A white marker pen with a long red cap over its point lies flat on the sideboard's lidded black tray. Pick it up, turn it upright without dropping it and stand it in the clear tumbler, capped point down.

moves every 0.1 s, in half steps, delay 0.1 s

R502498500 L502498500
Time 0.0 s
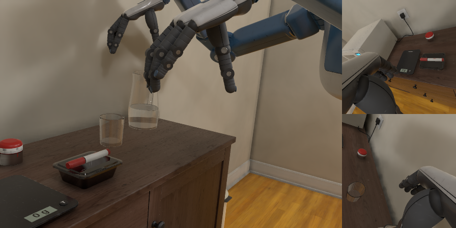C516 R478533569500600500402500480136t521485675i530648677m506649678r482650673l460647646e568530650 L520540430501600500598499520136t521516675i530351677m506351678r482350673l460353646e611519350

Li499500500m500502500
Li497500500m500528498r500515502l500503502
R504496498 L504498498i494500500m500562479r500559491l502532509
Li493500499m502576446r502584458l508576494
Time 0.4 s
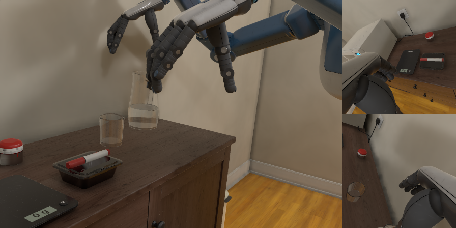C516 R478533569500600500402500480136t521485675i530648677m506649678r482650673l460647646e568530650 L520540430501600500598499520134t521516675i528352677m506369677r482360674l460356647e611519350

Lm503554439r504570425l510586454
Lm502523457r503532439l507552432
Lm501505484l501513452
Lm501502491l501499483
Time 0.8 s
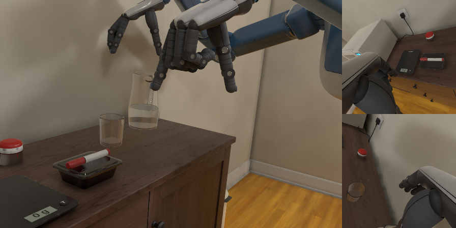C516 R478533569500600500402500480136t521485675i530648677m506649678r482650673l460647646e568530650 L520540430501600500598499520098t521516675i522356678m508437615r486444605l470447606e611519350

Li500499500m501500494r500499494l501500494
L496502504500502500500t500497501i500502500m500500495r500499494l501500495
L483506513498504500500t500493501i500506500
L462516528494508500500t500490501i500509500
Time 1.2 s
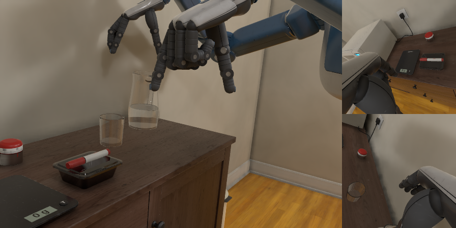C516 R478533569500600500402500480136t521485675i530648677m506649678r482650673l460647646e568530650 L519540431501600500598499519095t522514676i522358678m509438606r486443595l470445585e611519351

L437526546490514499500t500489501i500509500
L422534557488518499500t500490500i500509500
L418536561486520501500t500490500i500510500
L422538559486522503500t499489500i499511500
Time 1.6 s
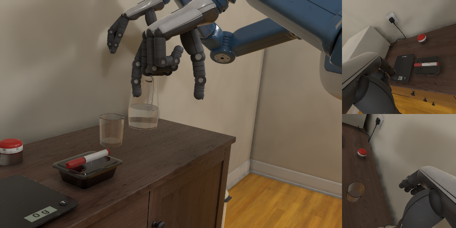C516 R478533569500600500402500480136t521485675i530648677m506649678r482650673l460647646e568530650 L505546440503600492600498509074t522500677i522371678m509438605r486443594l470445585e599522359

L424538559486522505500t499489500i499511500
L426538555486524505500t500489500i500511500e448502557
L428542555486526505500t500490500i500510494e452502555
R502498498 L432544554486526507500t501491499i500509491e458506553
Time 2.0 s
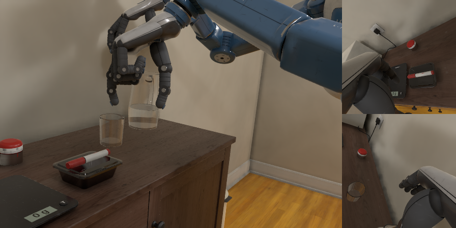C516 R478533569500600500402500480136t521485675i530648677m506649678r482650673l460647646e568530650 L489555451501598481600497492054t521487677i521385678m509438605r486443594l470445585e586522372

L437546550483528509500t500491493i500504492
L441544546483530511500t501493492i500500499
L449546541483530511500t500492501i501509498m500500498r500500498l500500498
L460546533483530511500t499507505i500501497m500500501r500499500l500500501
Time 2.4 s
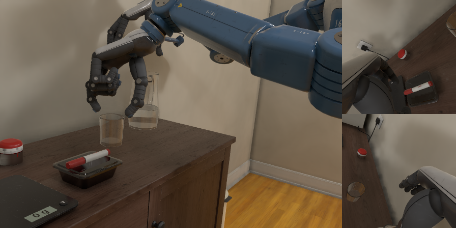C516 R478533569500600500402500480136t521485675i530648677m506649678r482650673l460647646e568530650 L474565461493595469596498472039t522475670i521391670m509438605r486443594l470445584e577523383

L468546526483532513500t500505505m500500501r500500501l500500501
L479540519485530513500t500503499m500500501r500500501
L491536513487526513500t500496493
L498526506491520511500t500495491
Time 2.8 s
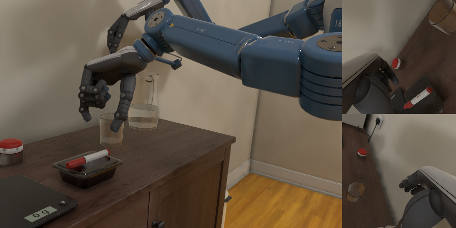C516 R478533569500600500402500480136t521485675i530648677m506649678r482650673l460647646e568530650 L467574466480589460588498453042t522478675i521393667m509438606r486443594l470445585e575525389

L502518500495514508500t500492495i501506500m500500499r500500499l500500499
L502508498498508504500t500500497i500500501m501500500
Lt500501498m501500500l501500500
Li499497500m500500501
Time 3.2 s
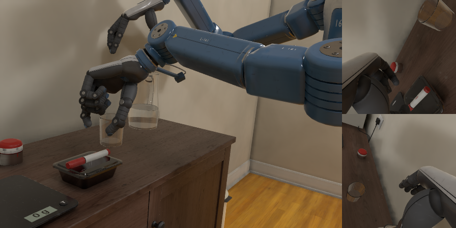C516 R478533569500600500402500480136t521485675i530648677m506649678r482650673l460647646e568530650 L466578467473587458583500445035t522473667i522395667m509438605r486443593l469445584e576527387

Lm499500500
hold
hold
hold
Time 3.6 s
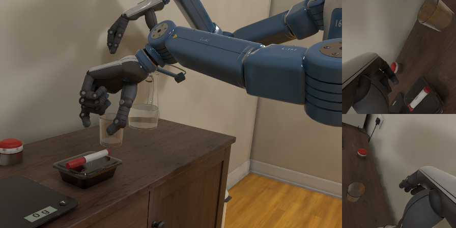C516 R478533569500600500402500480136t521485675i530648677m506649678r482650673l460647646e568530650 L466578467473587458583500445037t522474666i521393667m508438605r486443593l470445585e576527387

L504494496
Le498492500
L504496496
hold
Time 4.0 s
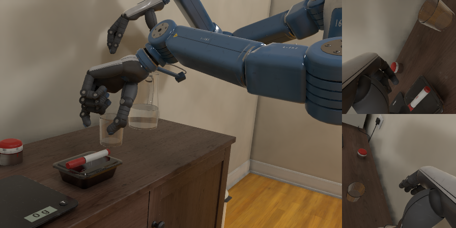C516 R478533569500600500402500480136t521485675i530648677m506649678r482650673l460647646e568530650 L466577467472587458583500445037t522474666i521393667m508438605r486443593l470445585e576526387

hold
L502522498500502500500t500498497i501502497
L502546498t501495491i502505491
L504564498t501495491i502504491
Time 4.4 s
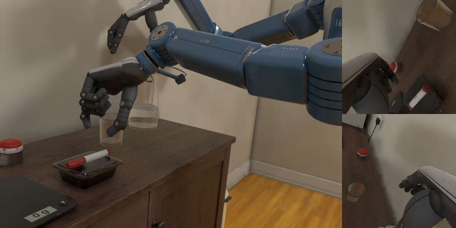C516 R478533569500600500402500480136t521485675i530648677m506649678r482650673l460647646e568530650 L467581467473587458583500444035t522473664i522395665m508438605r486443593l470445585e577526387

L502564498t501496492i501504493
L502560498t501497497i501504498
L502546498i501505499
L504532498t501497500i501505500e502512506
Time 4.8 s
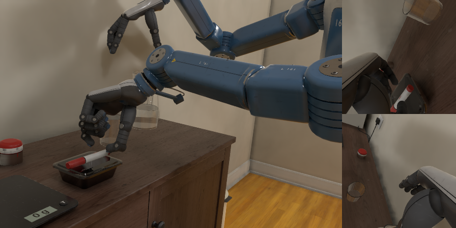C516 R478533569500600500402500480136t521485675i530648677m506649678r482650673l460647646e568530650 L467594466473587458583499444026t523467655i524401657m508438605r486443593l470445585e579533388

L504518500i500505500
L502508498i500505500
Lt500496500i500505500
Lt501495500i501505500
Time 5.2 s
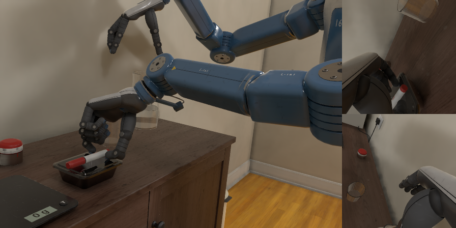C516 R478533569500600500402500480136t521485675i530648677m506649678r482650673l460647646e568530650 L467597467472587458583500444022t524465655i524406657m508438605r486443593l470445585e579535389

L504502498t501495500i501505500
Lt501496500i501505500
Li500505500
Lt500497500i500505500
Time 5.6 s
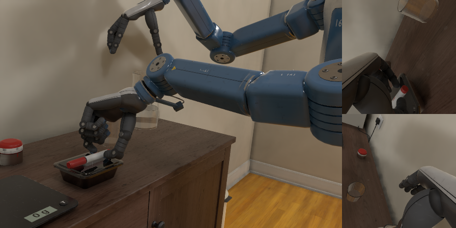C516 R478533569500600500402500480136t521485675i530648677m506649678r482650673l460647646e568530650 L467597467472587459583500444014t524459655i525410657m508438605r486443593l470445585e579535389

Lt500497500i500505500
Lt500496500i501505500
Lt500496500i501505500
Lt500496500i501505500
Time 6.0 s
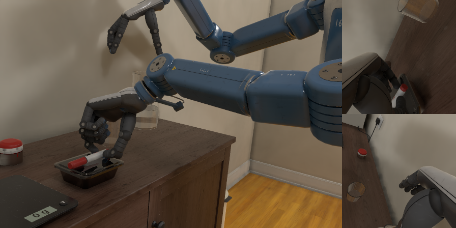C516 R478533569500600500402500480136t521485675i530648677m506649678r482650673l460647646e568530650 L467597467472587459583500444008t524456655i525414657m509438605r486443593l470445585e579535389

Lt500496500i500505500
Lt500496500i500505500
Lt500501500i500501500
Lt501497498i501504498m500500499r500500499l500500499
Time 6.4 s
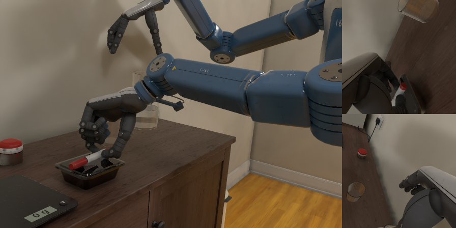C516 R478533569500600500402500480136t521485675i530648677m506649678r482650673l460647646e568530650 L467597467472587459583500444003t524452655i525418657m509438605r486443593l470445585e579535389

Lt501493496i501507496m500500495r500500496l500500496
L504500498t502490495i502509495l501500496
L504496498m500500495r500500496l501499496
L502482502502500498500t502490496i502509497m500500496r500500496l501499496
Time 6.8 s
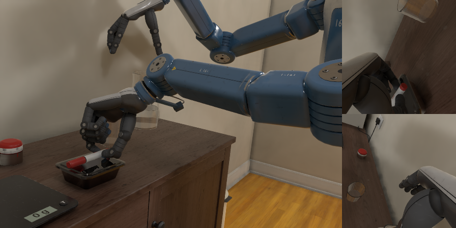C516 R478533569500600500402500480136t521485675i530648677m506649678r482650673l460647646e568530650 L467597467472587459583500444002t524452654i526419655m509438600r486443590l470444581e579535389

L502464506504500496500t501493497i500506498m500500496r500500496
L505442518512500493500t501492497i500507498m500500496r500499496l500499497
L506428532521500485500t501495498i500504499m500500496r500499496l500499497
L505424544525500482500t501494497m500500496r500499496l500499497
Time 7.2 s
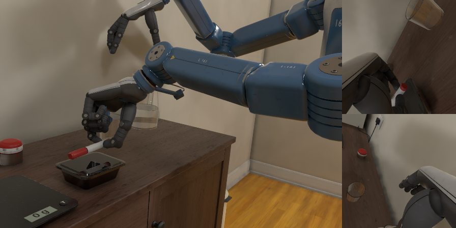C516 R478533569500600500402500480136t521485675i530648677m506649678r482650673l460647646e568530650 L467590470476590464583500444002t524452655i526420656m509438595r486443585l470443577e578532388

L504430554527500480500t501493497i501506498m500500496r499499496l500499497
L506438559527500480500m500499497e474478528
L506442565529500482500i501506497m500498498r499498498l500499498e474482532
L506448569529500482500t502494497i501505497m500498498l500499499
